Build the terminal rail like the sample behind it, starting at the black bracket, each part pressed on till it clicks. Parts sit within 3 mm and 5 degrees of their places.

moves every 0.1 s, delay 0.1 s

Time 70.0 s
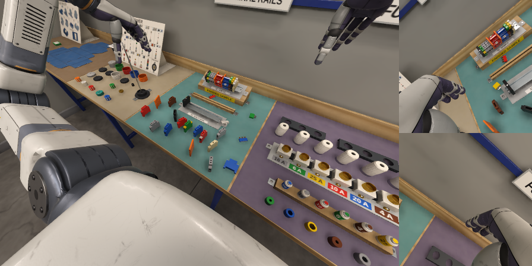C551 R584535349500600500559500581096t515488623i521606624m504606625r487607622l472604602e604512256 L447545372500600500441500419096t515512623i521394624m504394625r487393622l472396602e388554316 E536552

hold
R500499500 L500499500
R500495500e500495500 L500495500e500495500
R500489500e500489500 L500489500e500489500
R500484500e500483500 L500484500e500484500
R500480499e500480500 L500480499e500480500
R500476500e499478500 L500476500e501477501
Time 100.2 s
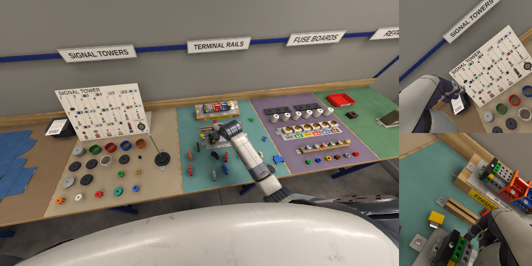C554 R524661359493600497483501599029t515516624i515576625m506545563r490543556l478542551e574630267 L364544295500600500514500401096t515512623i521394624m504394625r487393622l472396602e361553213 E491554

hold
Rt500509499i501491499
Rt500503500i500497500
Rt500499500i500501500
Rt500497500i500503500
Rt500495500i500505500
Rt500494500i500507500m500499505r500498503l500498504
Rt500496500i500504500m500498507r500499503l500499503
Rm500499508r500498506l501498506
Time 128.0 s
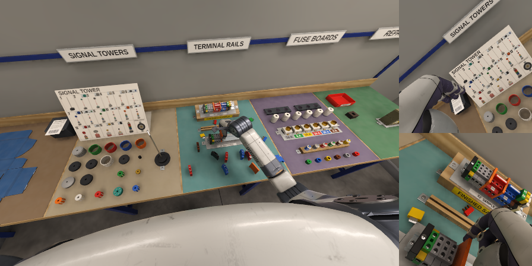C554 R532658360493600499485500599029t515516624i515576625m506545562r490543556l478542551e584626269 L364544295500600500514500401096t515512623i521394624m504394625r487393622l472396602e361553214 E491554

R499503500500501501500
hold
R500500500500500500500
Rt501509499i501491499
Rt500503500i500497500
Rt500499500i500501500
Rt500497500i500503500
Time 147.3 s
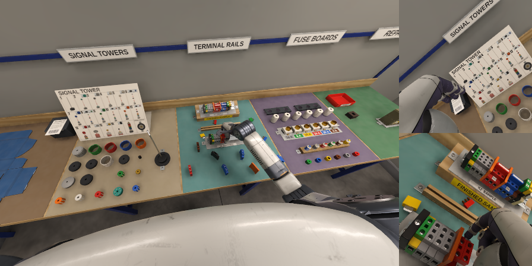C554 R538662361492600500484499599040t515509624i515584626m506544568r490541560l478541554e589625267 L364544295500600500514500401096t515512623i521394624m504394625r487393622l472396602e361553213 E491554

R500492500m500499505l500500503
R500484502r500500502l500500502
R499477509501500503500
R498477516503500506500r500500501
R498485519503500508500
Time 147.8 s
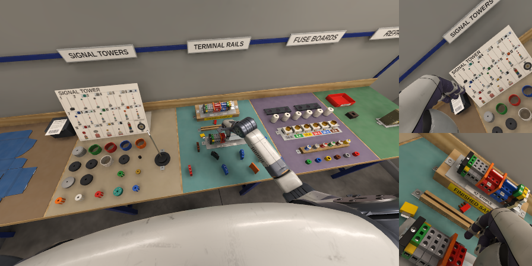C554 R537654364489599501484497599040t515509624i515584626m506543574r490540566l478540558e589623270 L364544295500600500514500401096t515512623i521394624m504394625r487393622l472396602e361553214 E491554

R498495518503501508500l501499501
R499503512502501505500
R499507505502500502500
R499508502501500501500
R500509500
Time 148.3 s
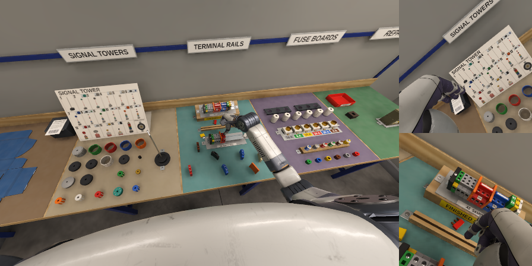C554 R536653370480598506485491598040t515509624i515584626m506543574r490540566l479539559e588623272 L364544295500600500514500401096t515512623i521394624m504394625r487393622l472396602e361553213 E491554

R500511499
R500515499
R500518500t500501500
R500520500
R499520499t500502501
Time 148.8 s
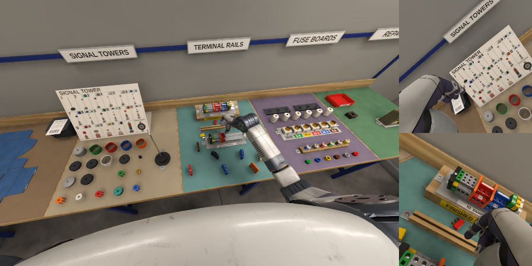C554 R537654372480598505485492599041t515508624i515584626m506543574r490540566l479539559e588623274 L364544296500600500514500401096t515512623i521394624m504394625r487393622l472396602e361553215 E491554

hold
Rt499503501
hold
R500518499t500503501
R500510499
R499501498
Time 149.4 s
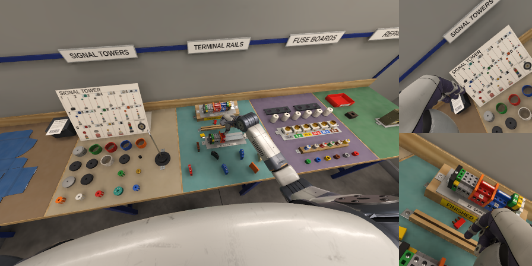C554 R537654371480598504485493599040t515509624i515584626m506543574r490540566l479539559e588623274 L364544296500600500514500401096t515512623i521394624m504394625r487393622l472396602e361553215 E491554

R494493493502500500500
R488486485502499499500
R476485470501498498500t500499500
R465488458499498497500
R461494452499498497500
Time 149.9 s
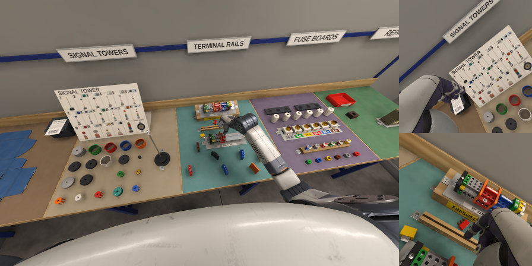C554 R527649359483598504483493598038t515511625i515584626m506543574r490540566l479539559e585626268 L364544295500600500514500401096t515512623i521394624m504394625r487393622l472396602e361553214 E491554

R459497450499498497500t500499500
R459500449498498497500
R459501450498498497500
R459503450498498497500
R458505449498498497500
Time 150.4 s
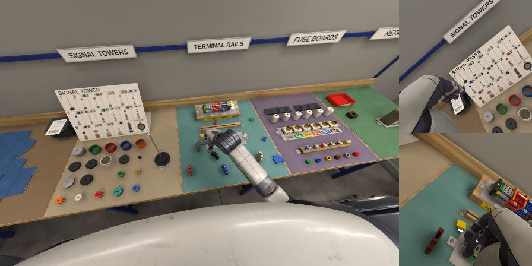C554 R507648334488599501479496598039t515510625i515584626m506543574r490540566l479539559e574632255 L364544295500600500514500401096t515512623i521394624m504394625r487393622l472396602e361553213 E491554

R461508453498497497500e486504489
R465512458498497497500e496501501
R477517471499498497500e502499506
R487518483e502499502
R494512493
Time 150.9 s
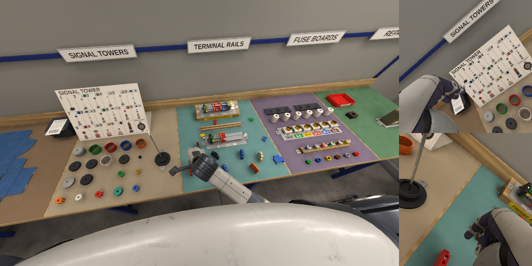C554 R491654313493600499476499597039t515510625i515584626m506543574r490540566l479539559e570633253 L364544295500600500514500401096t515512623i521394624m504394625r487393622l472396602e361553214 E491554

R498505498
hold
hold
R501513501
R501524501
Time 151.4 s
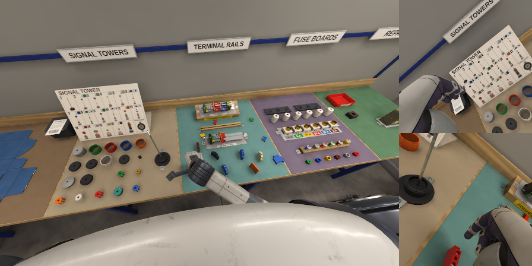C554 R490658313493600499476500597039t515510625i515584626m506543574r490540566l479539559e571633252 L364544295500600500514500401096t515512623i521394624m504394625r487393622l472396602e361553213 E491554

R501525500
R500517500
R500509500
hold
hold
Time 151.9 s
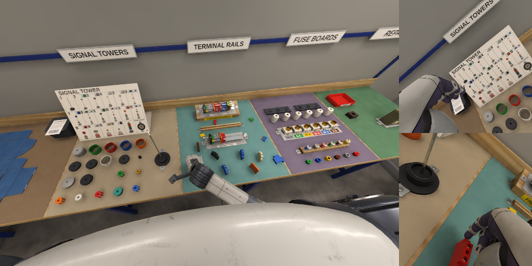C554 R490666313493600498476500597039t515510625i515584626m506543574r490540566l479539559e572633251 L364544295500600500514500401096t515512623i521394624m504394625r487393622l472396602e361553213 E491554

hold
Rt500503500i500496500
hold
Rt500503500i500496500
Rt500503500i500495500
Rt500503500i500495500
Rt500504500i500494500
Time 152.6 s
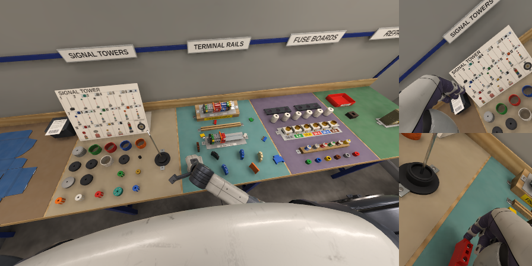C554 R490666313493600498476500597032t515514625i515578626m506543574r490540566l479539559e572633251 L364544295500600500514500401096t515512623i521394624m504394625r487393622l472396602e361553213 E491554

Rt500499500i500498500
Rt501504499i501494499
Rt501509498i501491498m500500497r500500497l500500498
Rt501513498i501488498
Rm500500497r500500497l501500497
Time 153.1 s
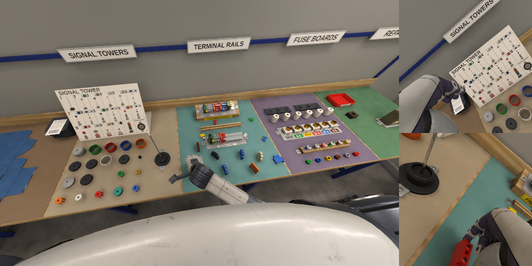C554 R490666313493600498476500597030t515515624i515575625m506543571r490540564l479539558e572633251 L364544295500600500514500401096t515512623i521394624m504394625r487393622l472396602e361553213 E491554

Rt500513499i501488498m500500497r500500497
R500495500m500500497l501501497
R500488500m500500497r500500497
R504477504
R512466511m500500497r500501497l500500498
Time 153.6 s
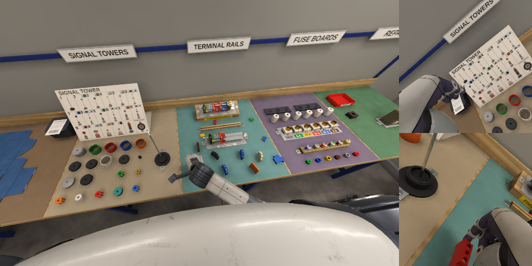C554 R490661313493600499476500597029t515515624i515575625m506543567r490540560l479540554e572633252 L364544295500600500514500401096t515512623i521394624m504394625r487393622l472396602e361553214 E491554

R523463521499501500500e509496520
R535467531499502500500e518493525
R543474537500502500500m500501498r500501498l500501499e524490524
R546480541500502500500e527488521
R547486542500502500500e528486519
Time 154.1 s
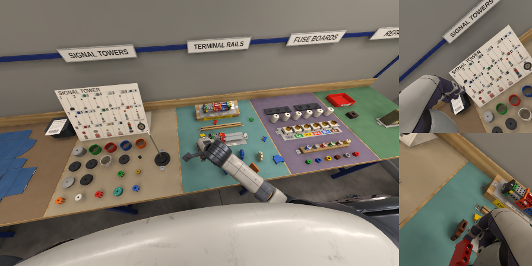C554 R509645329493600498478500598030t515515624i515575625m506544564r490542557l479541552e581629262 L364544295500600500514500401096t515512623i521394624m504394625r487393622l472396602e361553213 E491554

R547490543500502500500m500501499r499501499l500501499e528485517
R547494543500503499500e527485515
R547497543501503499500
R547503543501502500500
R546509543501502500500
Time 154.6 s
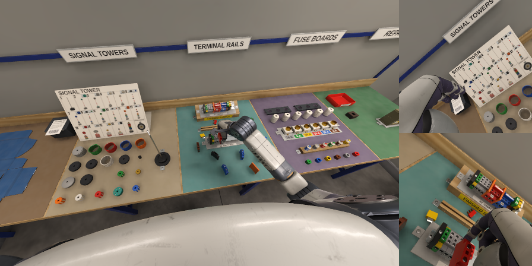C554 R537643355493600499483500598030t515515624i515575625m506545563r490542556l478542551e595620270 L364544295500600500514500401096t515512623i521394624m504394625r487393622l472396602e361553213 E491554

R534520534500502500500
R515532519500502500500
R500535506
R495528500
R496516499
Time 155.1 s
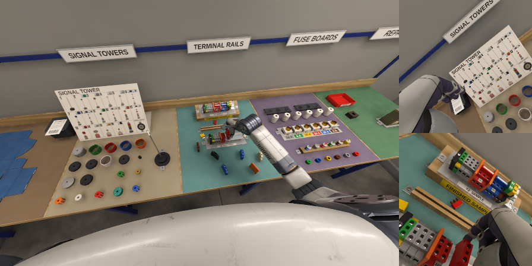C554 R542657362493600499485500599030t515515624i515575625m506545563r490542556l478542551e596620270 L364544295500600500514500401096t515512623i521394624m504394625r487393622l472396602e361553213 E491554

R498507499
hold
hold
hold
R498503499500500501500
R497507499499499502500
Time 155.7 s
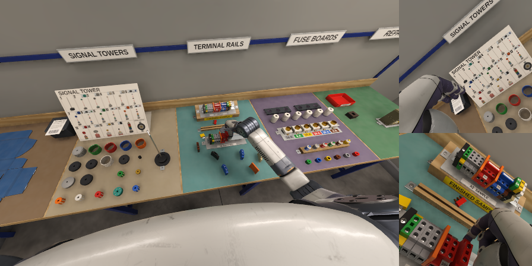C554 R542659362493600499485500599030t515515624i515575625m506545563r490542556l478542551e595621270 L364544295500600500514500401096t515512623i521394624m504394625r487393622l472396602e361553213 E491554

R497508500
R498506501
R499504500
hold
hold
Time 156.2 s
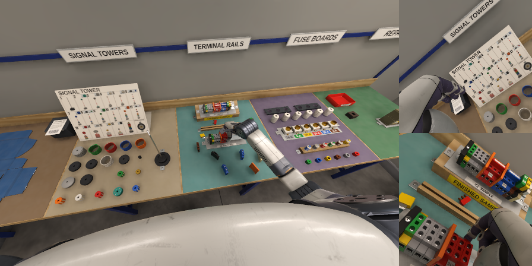C554 R541662362491600498484501599030t514515624i515575625m506545563r490542556l478542551e594621269 L364544295500600500514500401096t515512623i521394624m504394625r487393622l472396602e361553213 E491554

Rt501509499i501491499
Rt500503500i500497500
Rt500499500i500501500
Rt500497500i500503500
Rt500495500i500505500
Rt500494500i500508500m500499505r500500503l501498502
Rt501497500i501506500m500499506r500499504l501497503
Rm500500506r500500505l500498505
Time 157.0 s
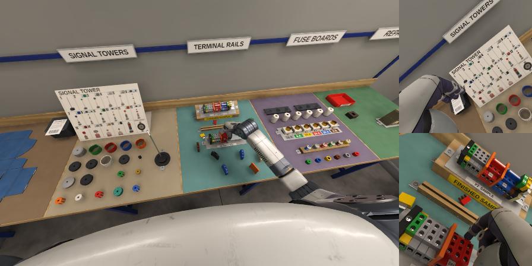C554 R541662362491600498484501599040t514509625i515584626m506544567r490542559l479540553e594621269 L364544295500600500514500401096t515512623i521394624m504394625r487393622l472396602e361553213 E491554

R500498500m500500506r500500504
R500492500i500499500m500499505r500500503l500500502
R500484502501500501500r500500502l501500502
R499478508502500503500t500501500m500500502r500500502
R498476515503500506500l501500502
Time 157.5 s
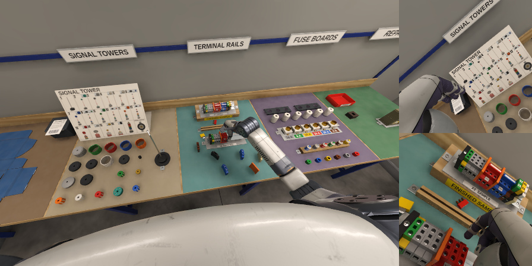C554 R540654364488599500484498599040t515509624i515584626m506543574r490542564l479539558e595620271 L364544295500600500514500401096t515512623i521394624m504394625r487393622l472396602e361553214 E491554

R498484518504500507500l500500502
R499495518504500507500r500499501
R499504512503500505500
R499507506r500499501
R499508501501500501500
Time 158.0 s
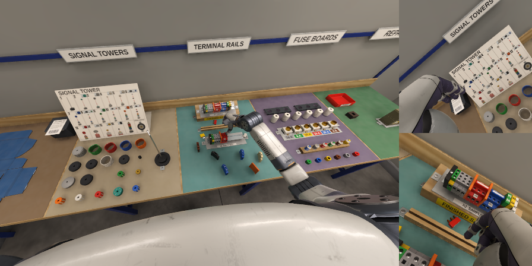C554 R539654371480598505484492598039t515510624i515584626m506544574r490541565l478539559e594620273 L364544295500600500514500401096t515512623i521394624m504394625r487393622l472396602e361553213 E491554

R500508500
R500511499
R500515499
R500518499
R500520500
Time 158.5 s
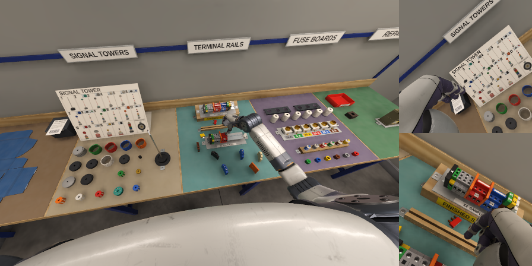C554 R539654372479598506484491598039t515509624i515584626m506544574r490541566l478539559e594620274 L364544296500600500514500401096t515512623i521394624m504394625r487393622l472396602e361553215 E491554

hold
R500520499
Rt499501501
hold
R500518498
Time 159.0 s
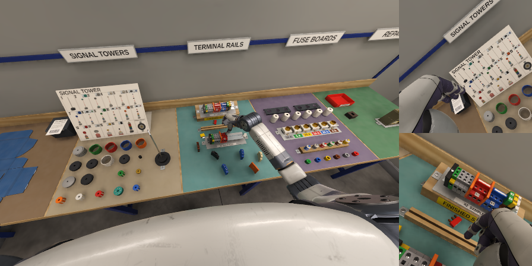C554 R539654372480598504484493598040t515509624i515584626m506544574r490541566l478539559e593620275 L364544296500600500514500401096t515512623i521394624m504394625r487393622l472396602e361553215 E491554

R500510498
R501501498
R503493495502499500500
R508486488502497499500
R516484472501494498500
R523487459499492497500
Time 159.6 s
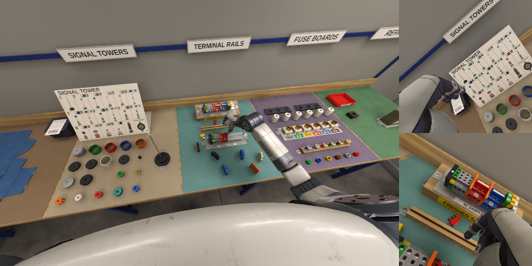C554 R543650365482598504480492598039t515510625i515584626m506544574r490541566l478539559e600618269 L364544295500600500514500401096t515512623i521394624m504394625r487393622l472396602e361553213 E491554

R528492452499492497500
R530495451499491497500
R531498450498491497500
R530499450498491497500
R530501449499491497500
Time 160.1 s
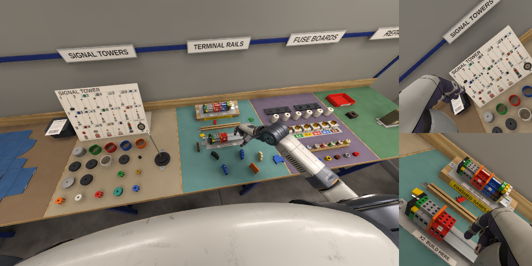C554 R559647338487599499464496593039t515510625i515584626m506544574r490541566l478539559e622603249 L364544295500600500514500401096t515512623i521394624m504394625r487393622l472396602e361553213 E491554

R529503450499491497500
R527507453499491497500
R524510459499492497500
R517514471499494497500
R510516483499496498500
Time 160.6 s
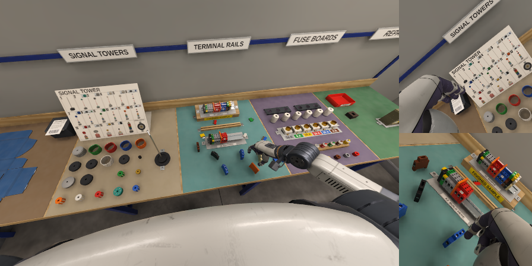C554 R572651316493600498450498587039t515510625i515584626m506544574r490541566l478539559e633582232 L364544295500600500514500401096t515512623i521394624m504394625r487393622l472396602e361553214 E491554

R504511493
hold
hold
hold
R500512500
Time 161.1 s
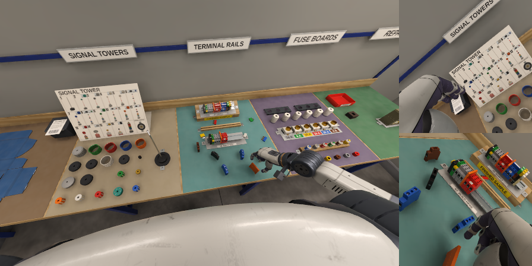C554 R573654314493600497449499586039t515510625i515584626m506544574r490541566l478539559e634581231 L364544295500600500514500401096t515512623i521394624m504394625r487393622l472396602e361553213 E491554

R500524500
R500524501
R500517501
R500509500
hold
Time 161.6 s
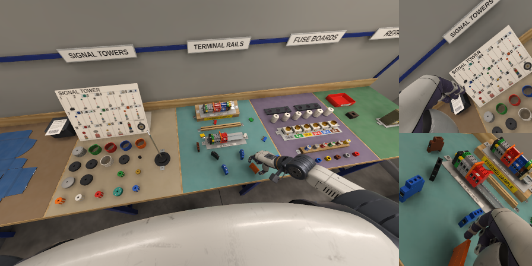C554 R573663314493600497449499586039t515510625i515584626m506544574r490541566l478539559e631586231 L364544295500600500514500401096t515512623i521394624m504394625r487393622l472396602e361553213 E491554

hold
hold
Rt501503500i500495500
hold
Rt500503500i500495500
Rt500503500i500495500
